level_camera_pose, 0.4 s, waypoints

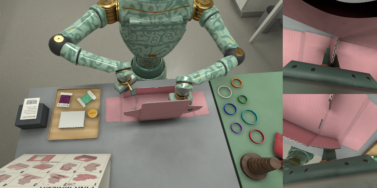R -68 871 449, 1 100 0, -72 1 -69, 0. L 211 895 356, 4 98 -20, -100 2 -9, 3. Base. Camera 911, 1 89 45, 100 -2 0
R483718362501600500428501431000 L553724339504598480400502491003 B500500500

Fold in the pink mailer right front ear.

R488718351501600500412501453000 L553726340507598482401506492000
